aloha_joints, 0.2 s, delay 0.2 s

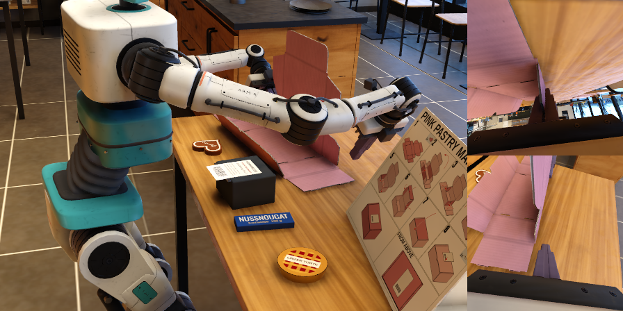R joints 70 30 -61 48 99 -85 -80, 607 -188 850, -1 56 -83, 100 3 0, 0. L joints 48 23 -22 50 90 -92 94, 575 143 837, -1 -85 -52, 100 0 -1, 3. Torso joints 323. Base. Camera -294 -1344 1511, 39 82 -43, 91 -42 1
[0.844, 0.401, -0.378, 0.874, 1.566, -1.607, 1.639, 0.02, 1.228, 0.526, -1.070, 0.830, 1.722, -1.485, -1.393, 0.00, 0.323, 0.000, 0.000, 0.000]

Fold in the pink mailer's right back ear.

[0.839, 0.400, -0.378, 0.873, 1.563, -1.601, 1.631, 0.00, 1.176, 0.499, -1.093, 0.895, 1.737, -1.380, -1.321, 0.00, 0.323, 0.000, 0.000, 0.000]
